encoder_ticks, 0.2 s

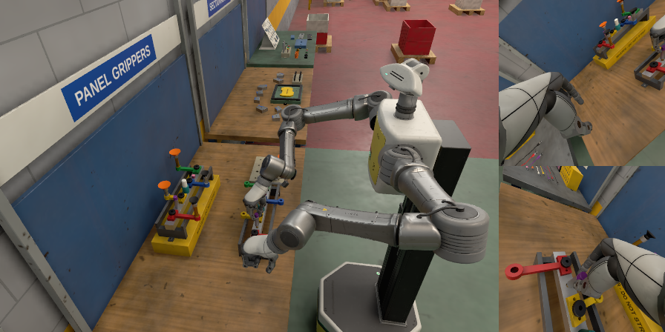R joints 75 22 -86 101 42 -55 62, 583 165 146, -2 2 -100, 68 73 0, 4, tips 16 36 134, 17 63 136, 7 49 68, -11 46 60. L joints 94 117 -103 121 94 -41 11, 503 552 333, 0 0 -100, -98 20 0, 26, tips 14 -21 134, 16 -80 136, 7 -47 80, -11 -44 71. Torso joints 844. Base. Camera 379 1150 1134, 18 -79 -58, -98 -18 -5
2902,2300,1065,3194,2527,1428,2748,4,16,36,134,17,63,136,7,49,68,-11,46,60,3121,3381,881,3427,3122,1586,2173,26,14,-21,134,16,-80,136,7,-47,80,-11,-44,71,844,0,0,2048

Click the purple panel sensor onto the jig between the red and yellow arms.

2896,2297,1063,3188,2521,1431,2747,0,19,66,121,23,32,121,7,48,68,-11,46,60,3121,3381,881,3427,3122,1586,2173,26,14,-21,134,16,-80,136,7,-47,80,-11,-44,71,844,0,0,2048
